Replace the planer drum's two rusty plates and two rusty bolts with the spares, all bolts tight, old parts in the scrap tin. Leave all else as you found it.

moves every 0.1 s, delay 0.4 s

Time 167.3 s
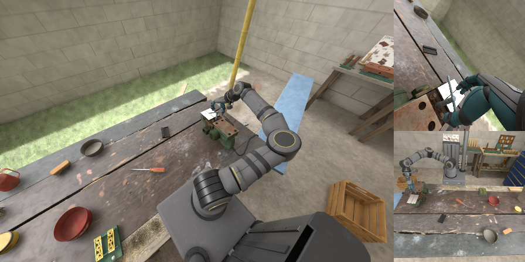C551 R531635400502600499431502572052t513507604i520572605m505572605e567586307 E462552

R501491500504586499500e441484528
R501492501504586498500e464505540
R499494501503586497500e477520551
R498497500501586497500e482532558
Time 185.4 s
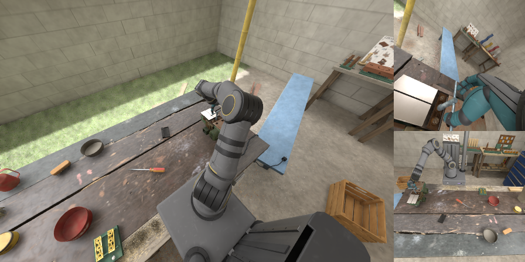C551 R531636398500600500593500538052t513507604i520572605m505572605e531558317 E462552

R502495506503419501500
R503492506503419502500
R503494505502418503500
R502497503501416503500e528590540
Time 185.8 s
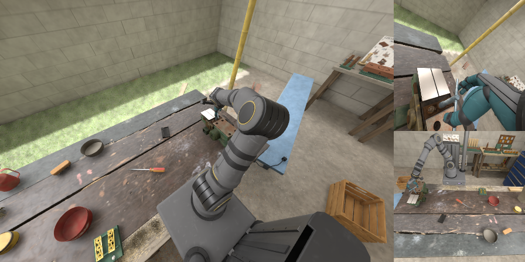C551 R530638398500600497529503596052t513507604i520572605m505572605e540555305 E462552

R500500502500416503500
R498502500500434503500
hold
R498501499499500502500
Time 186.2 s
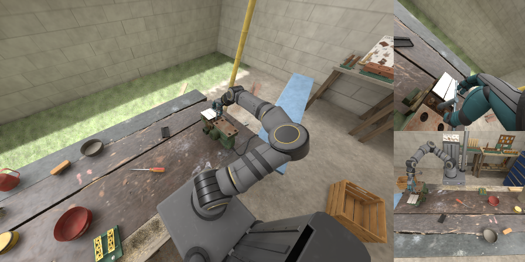C551 R530636399503600499448503585052t513507604i520572605m505572605e565579304 E462552

R500499499499536501500e513486470
R502497499499563500500
R501494498500577501500
R500492497501583501500
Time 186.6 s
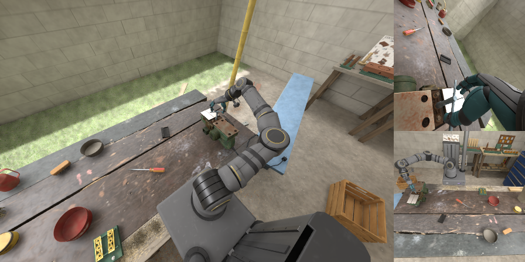C551 R530636400501600501404501529052t513507604i520572605m505572605e565596317 E462552

R498492496501584501500e440398470
R498494495501585501500e411402488
R499495496502585501500e401422503
R500493498503585500500e412451515
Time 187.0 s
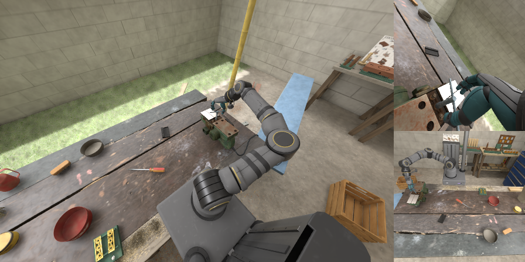C551 R531635400502600499427502569052t513507604i520572605m505572605e568588308 E462552

R501491500504586499500e436479526
R501491501504586498500e460501538
R500493501503586497500e475517549
R498496500502586497500e481530557
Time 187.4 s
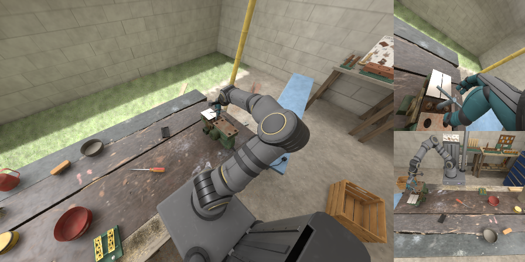C551 R530634398500600496506504600052t513507604i520572605m505572605e548559302 E462552

R496499499500586498500e482540561
R495502499499586498500e481549562
R495505499498584499500e481556559
R495510498498566499500
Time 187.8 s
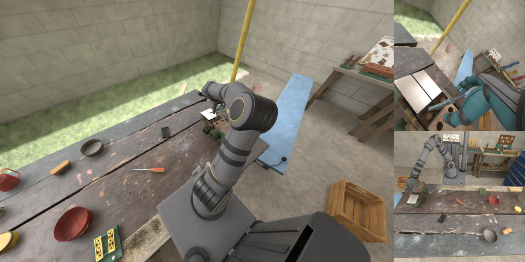C551 R531632398498600499581502558052t513507604i520572605m505572605e532555311 E462552

R496514498498540499500
R498513498498500499500
R500509499499463499500
R502504499499436499500e514459462
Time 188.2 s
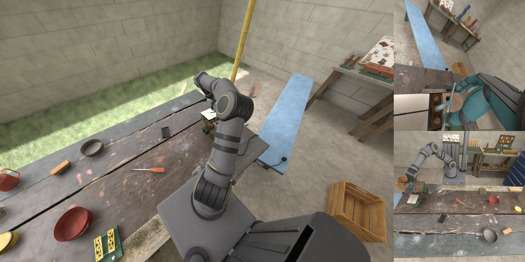C551 R530632398499600502596502473052t513507604i520572605m505572605e527567329 E462552

R502501499500422499500e517453450
R501499499500417499500
R501499499500415499500
R500499499499415499500e515468443
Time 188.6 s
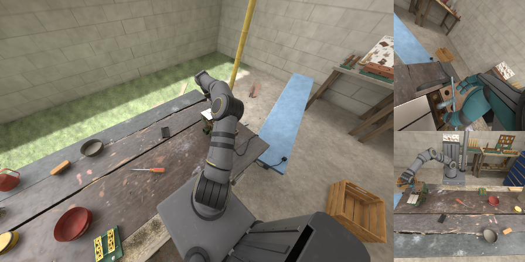C551 R530636398500600501589501454052t513507604i520572605m505572605e525573333 E462552

R500500499499415499500
R500501500499416500500e535494458
R500501501500417500500
R501499503501418501500e586545476
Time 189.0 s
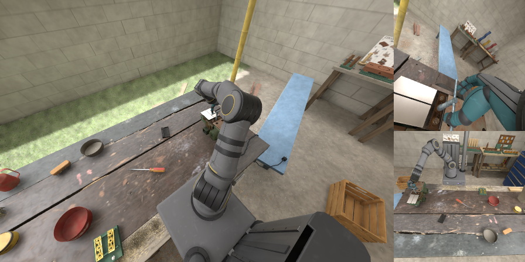C551 R531636398500600501594500534052t513507604i520572605m505572605e530559318 E462552

R502495505503419501500
R503493506504419502500
R503493506503418503500
R502496504502416503500
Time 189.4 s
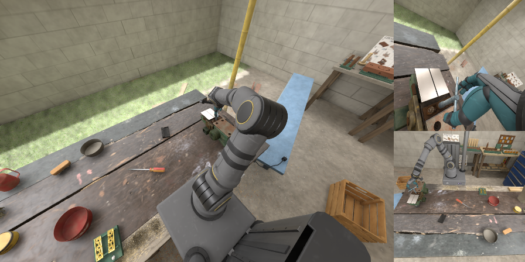C551 R530637398500600497534503594052t513507604i520572605m505572605e539555305 E462552

R500499503500415503500e504575554
R498501501500429503500
R497502499499452503500
hold
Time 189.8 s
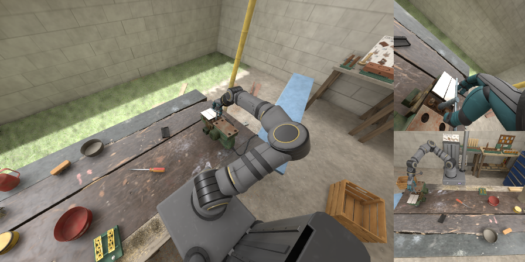C551 R530636399503600499452502588052t513507604i520572605m505572605e564577304 E462552

hold
R499501500
hold
hold
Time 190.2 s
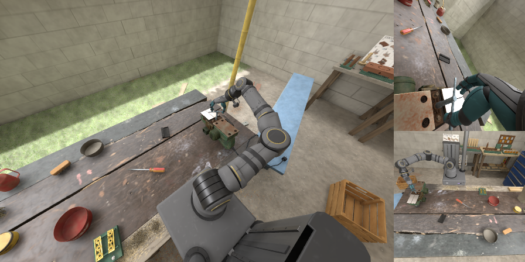C551 R530636400501600501405501530052t513507604i520572605m505572605e565596317 E462552

R500500500500504500500
R501499500500525500500
R501498500500549500500e518477459
R502495499500569500500
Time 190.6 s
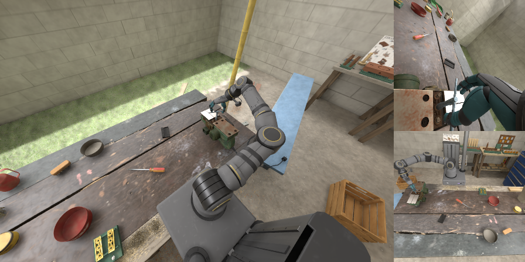C551 R530636399500600500402500522052t513507604i520572605m505572605e564597319 E462552

R500492497501579500500
R499491497501583501500e468410458
R498493496501584501500e434399474
R498495496501584501500e408406491
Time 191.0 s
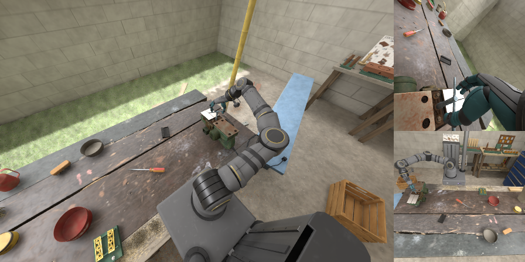C551 R530636400501600500408501539052t513507604i520572605m505572605e566594315 E462552

R499495496502585501500e401427505
R500493498503585500500e415456517
R501491500504586499500e440483528
R500491501504586498500e463504540
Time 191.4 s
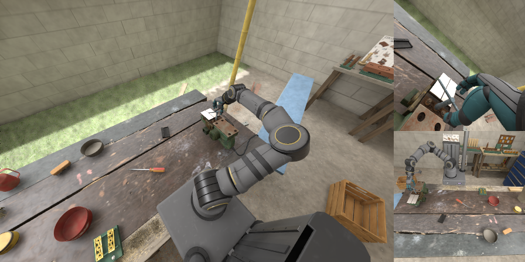C551 R531634399501600498468502595052t513507604i520572605m505572605e561571302 E462552

R499493501503587497500e477520551
R497496500501586497500e482532559
R496499499499586497500e482542562
R495502499498586498500e481551562
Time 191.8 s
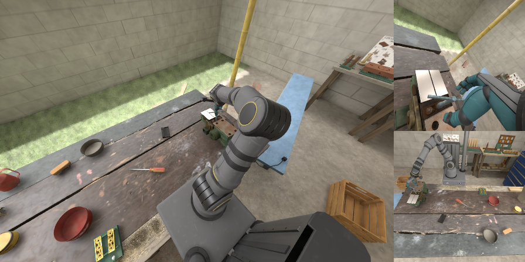C551 R531634398498600497552504586052t513507604i520572605m505572605e536553305 E462552

R495505499498582498500e480556557
R495511498498561499500
R496514498498532499500
R498513498499491499500
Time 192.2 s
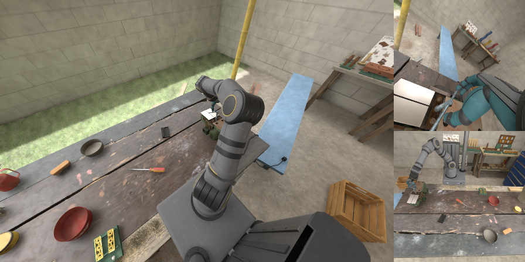C551 R531632398498600501599502513052t513507604i520572605m505572605e529560321 E462552

R501508499499457499500e510473476
R502503499500433499500e515457459
R502500499500421499500
R501499499500416499500
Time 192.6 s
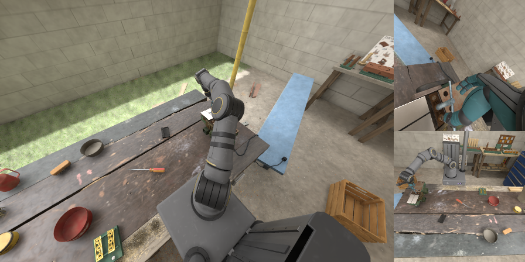C551 R530634398500600501584501445052t513507604i520572605m505572605e525574334 E462552

R501499499499415499500e515461441
R500500499499415499500
R500500499499415499500e523482450
R500501500500416500500
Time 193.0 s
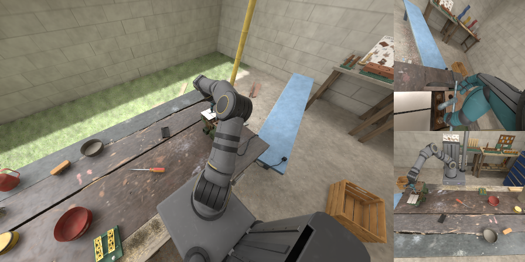C551 R530636398500600501600500495052t513507604i520572605m505572605e528565326 E462552

R500500502500417500500e565521469
R501498504502418501500
R502495506503419501500
R504493506503419502500
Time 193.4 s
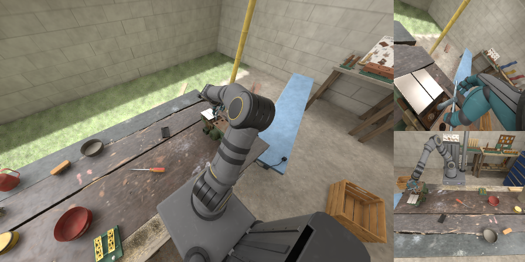C551 R531636398500600499567501574052t513507604i520572605m505572605e533554309 E462552

R503493505503417503500
R502497503501415503500e528592540
R499500502500416503500
R498502500500434503500
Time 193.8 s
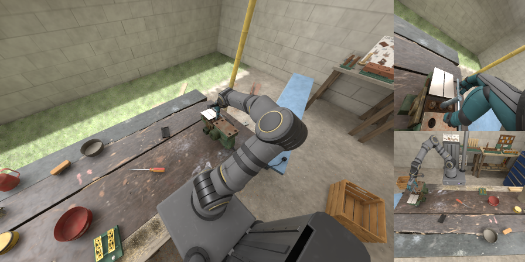C551 R530637398502600497488503599052t513507604i520572605m505572605e554564303 E462552

hold
R499501499499499502500
R500499499499536501500
R501497499499563500500e513461452
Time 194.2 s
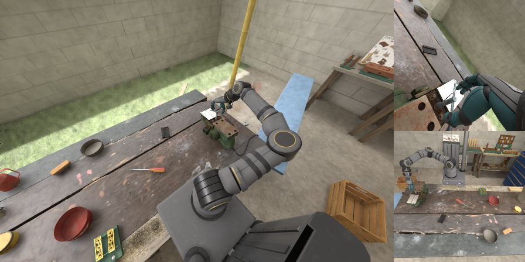C551 R531635400503600500417502556052t513507604i520572605m505572605e567591311 E462552

R501493498500577501500
R500492497501583501500
R499492496501584501500e441400470
R498494496501585501500e412401487
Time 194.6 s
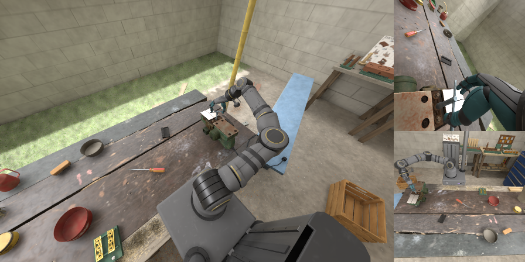C551 R530636399501600500407501537052t513507604i520572605m505572605e566595315 E462552

R499495496502585501500e401422502
R500493498503585500500e411450515
R501491499504586499500e435478526
R500491501504586498500e459500538
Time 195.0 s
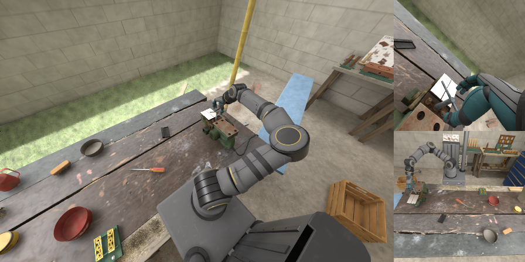C551 R531634399502600498463502593052t513507604i520572605m505572605e562573302 E462552

R499493501503587497500e475517549
R498496501502587497500e481530558
R496499500500586497500e482540562
R496501499499586498500e481549562
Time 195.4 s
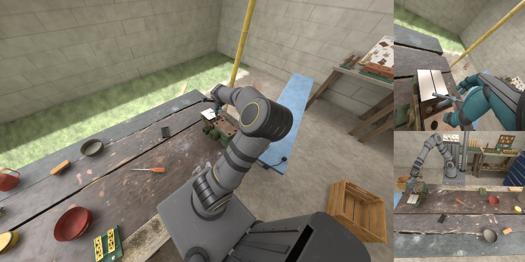C551 R531633398499600497548504588052t513507604i520572605m505572605e536554305 E462552

R495504498498584498500e481556558
R495509498498565499500
R496514498498541499500
R497514498
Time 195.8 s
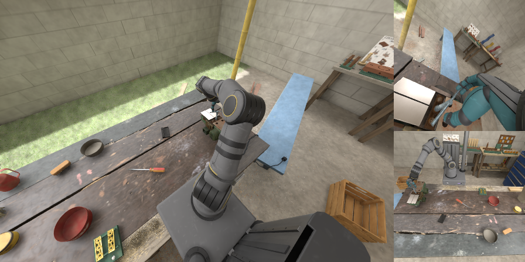C551 R531632398498600501598502517052t513507604i520572605m505572605e530560320 E462552

hold
hold
hold
hold
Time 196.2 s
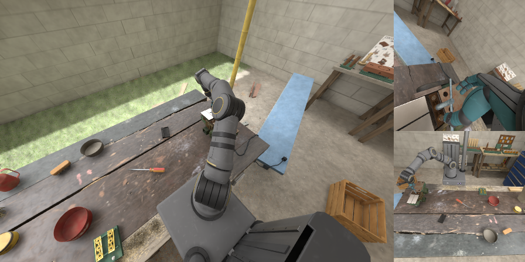C551 R530634398499600501585501447052t513507604i520572605m505572605e525574334 E462552

hold
R501500500500476500500
R502499500500451500500
R502499500500429500500e515453456
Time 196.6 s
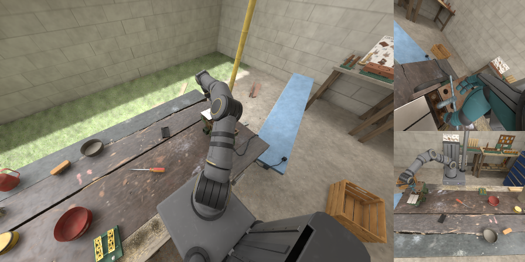C551 R529636398500600500581500441052t513507604i520572605m505572605e524576336 E462552

R502498499500420499500
R501499499500416499500e517455442
R501499499500415499500
R501500499500415499500e516470444
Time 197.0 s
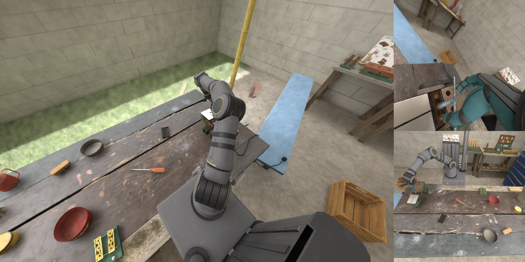C551 R530636398499600501593501464052t513507604i520572605m505572605e525572333 E462552

R500500500500415499500
R500501500500416500500e539497460
R500501502500417500500
R501498503502418501500
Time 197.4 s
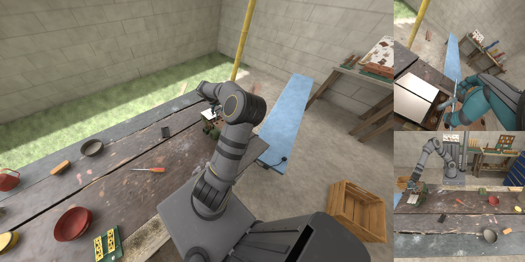C551 R531636398499600500588501548052t513507604i520572605m505572605e531558317 E462552

R502495506503419501500
R503492506503419502500e585600503
R503494505502418502500
R502497503501416503500
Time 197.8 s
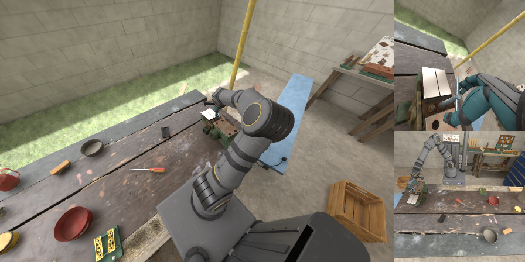C551 R530638398501600496519503598052t513507604i520572605m505572605e540555305 E462552

R500500502500416503500
R498502500500434504500
hold
R498501499499499502500e501505500
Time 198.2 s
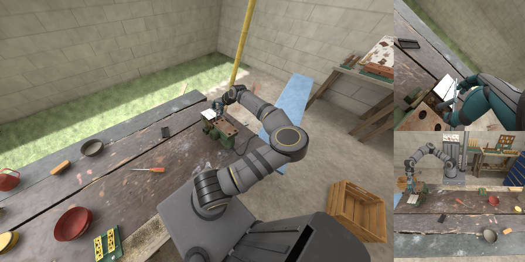C551 R530635399503600499439503579052t513507604i520572605m505572605e565579304 E462552

R500499499499536500500e513486471
R501496499500563500500
R501493498500577500500
R500492497501583501500
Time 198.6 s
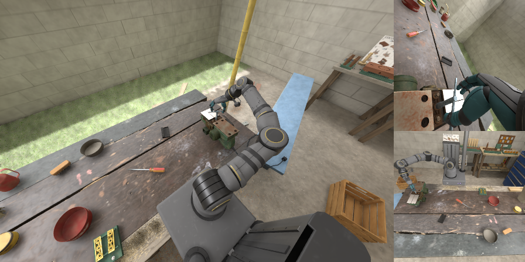C551 R530636399500600501404500527052t513507604i520572605m505572605e565595317 E462552

R498493496501584502500
R498495496501585502500e412402487
R499495496502585501500e401422502
R500493498503585500500e412451515
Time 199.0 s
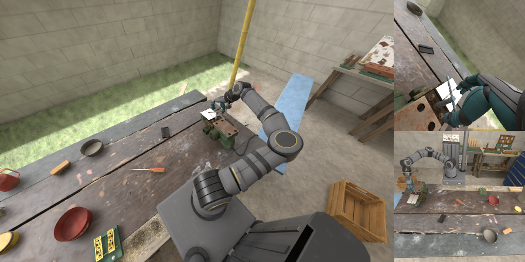C551 R531634400502600499435502576052t513507604i520572605m505572605e568588308 E462552

R501491499504586499500e436478526
R501491501504586498500e459501538
R500493501503587497500e475518549
R498496500501586497500e481530558
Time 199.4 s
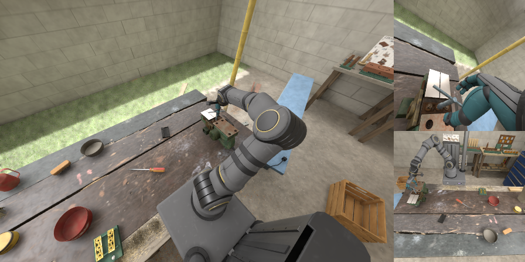C551 R530634398500600496517504599052t513507604i520572605m505572605e548559302 E462552

R496499499500586498500e482540562
R496501499499586498500e481549562
R495504499498584499500e480556559
R495509498498565499500
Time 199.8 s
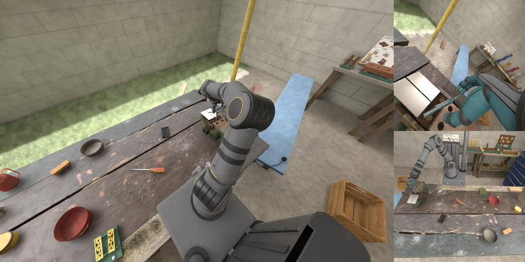C551 R531632398498600500587502549052t513507604i520572605m505572605e532555311 E462552

R496515498
R498514498498500499500
R500509499499464499500e508478481
R502504499499437499500e514459462
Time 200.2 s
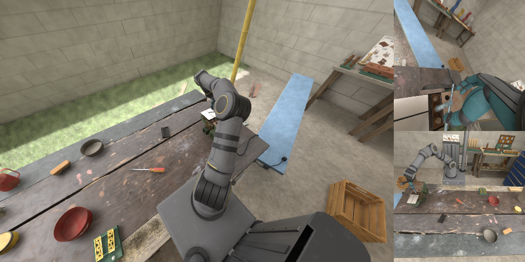C551 R530632398499600502593502463052t513507604i520572605m505572605e527567328 E462552

R502500499500422499500e517452450
R501499499500417499500
R501499499500415499500
R500500499499415499500e515468442
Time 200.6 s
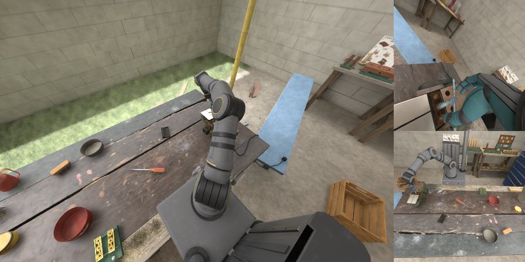C551 R530636398500600501592501461052t513507604i520572605m505572605e525573333 E462552

R500500499499415499500
R500501500499415500500e535494458
R500500501500417500500e559516467
R501498504502418501500
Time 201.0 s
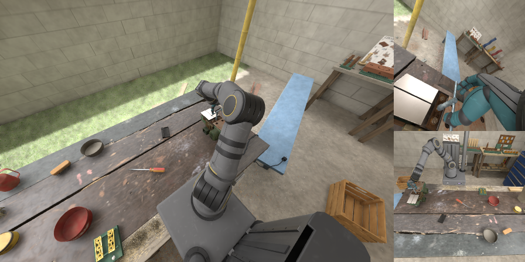C551 R531636398500600500590500544052t513507604i520572605m505572605e530559318 E462552

R502495505503419501500
R503493506503419502500
R503493505503418503500
R502496504502416503500
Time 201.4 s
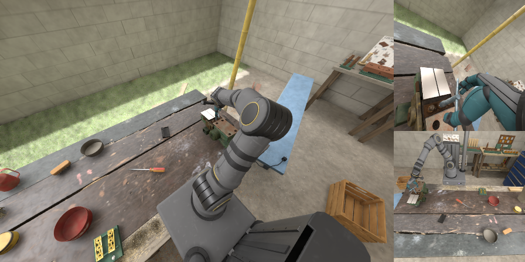C551 R530637398501600496523504597052t513507604i520572605m505572605e539555305 E462552

R500500503500415503500e504574553
R498502501500429503500
R497503500499452503500
hold
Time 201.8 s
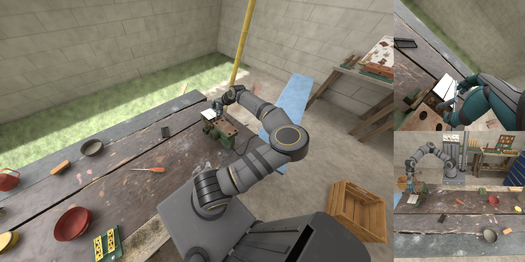C551 R530635399503600499443502582052t513507604i520572605m505572605e564577304 E462552

hold
hold
hold
R499500500500500500500
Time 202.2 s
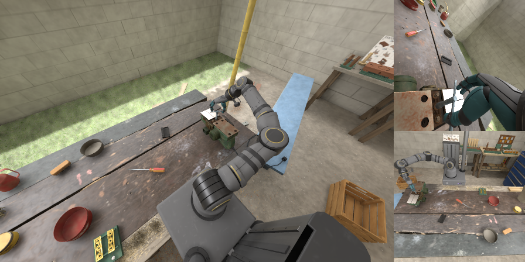C551 R530635400501600501404500527052t513507604i520572605m505572605e565595317 E462552

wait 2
R500499500500504500500
R501499500500525500500
R501498500500549499500e518478459
R502495499500569500500
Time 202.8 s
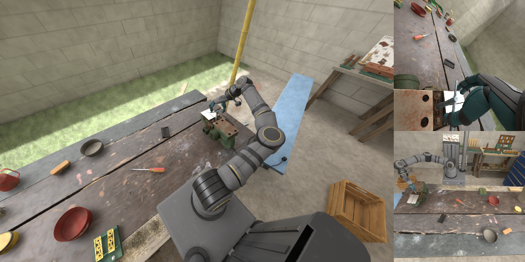C551 R530636399500600500402500522052t513507604i520572605m505572605e564597319 E462552

R501492498501579500500
R499491497501583501500
R498493496501584501500
R498495496501584501500e408404491
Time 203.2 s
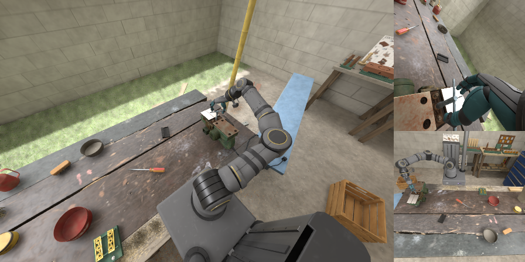C551 R531635400501600500412501547052t513507604i520572605m505572605e566594315 E462552

R499495496502585501500e402427504
R500493498503585500500e417457516
R501491499504586499500e441484528
R500491501504586498500e463504540
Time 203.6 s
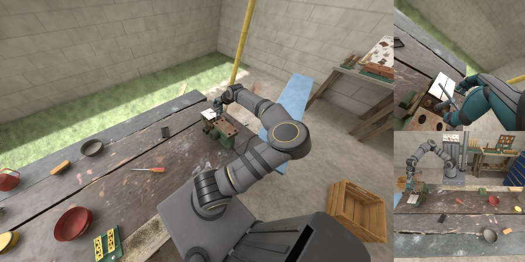C551 R530633399501600497478503598052t513507604i520572605m505572605e561571302 E462552

R499493501503586497500e476520551
R497496500501586497500e482532559
R496499499500586497500e482542562
R495502499499586498500e481551562
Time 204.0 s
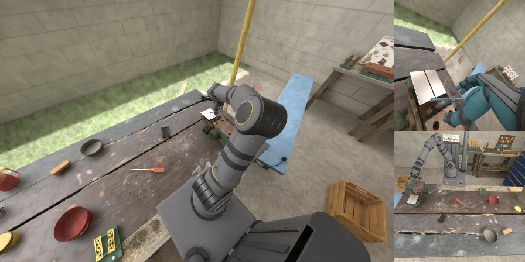C551 R531633398498600497561503579052t513507604i520572605m505572605e536554305 E462552

R495505499498582498500e480555557
R495511498497561499500e485546542
R496515498498532499500e492528524
R498513498498491499500e502499498
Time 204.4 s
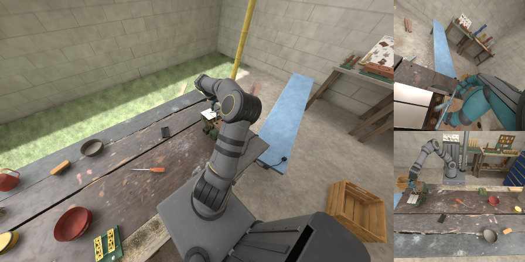C551 R531631398498600502600502502052t513507604i520572605m505572605e529560320 E462552

R500508499499457499500e509473476
R502502499500433500500e514456459
R502500499500421500500
R502499499500417499500e516454442
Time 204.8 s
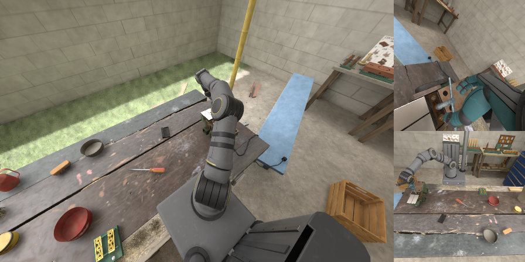C551 R530634398500600501583501445052t513507604i520572605m505572605e525574334 E462552

R501500499500415499500
R500500499500415499500
R500500500500414499500e522481450
R500500500500416500500
